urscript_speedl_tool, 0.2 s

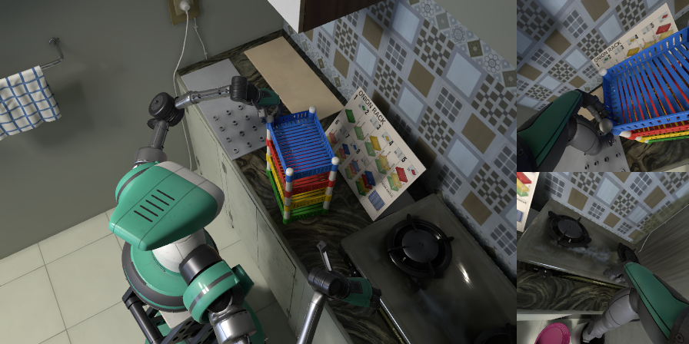R 247 1296 421, 0 100 1, 99 0 10, 96, tips 15 -12 123, 21 106 124, 4 106 125, -13 107 122, -28 104 102. L 23 1236 1019, 0 100 1, -84 1 -55, 29, tips 15 -24 124, 23 -70 125, 6 -67 125, -10 -43 56, -22 -42 51. Base. Camera 2438, -1 84 54, 100 1 0

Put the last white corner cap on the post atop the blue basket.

speedl(in_tool([0.000, 0.000, 0.000, 0.00, 0.00, 0.00]), a=5) # right
rq_move(0) # right
set_thumb([0.000, 0.000, 0.000]) # right
set_index([0.000, 0.000, 0.000]) # right
set_middle([0.000, 0.000, 0.000]) # right
set_ring([0.000, 0.000, 0.000]) # right
set_little([0.000, 0.000, 0.000]) # right
speedl(in_tool([-0.001, -0.001, -0.047, 0.00, 0.00, 0.00]), a=5) # left
rq_move(181) # left
set_thumb([-0.001, -0.014, 0.000]) # left
set_index([0.000, 0.000, 0.000]) # left
set_middle([0.000, 0.000, 0.000]) # left
set_ring([0.000, 0.016, 0.051]) # left
set_little([0.003, 0.015, 0.045]) # left
set_base([0.000, 0.000, 0.00])
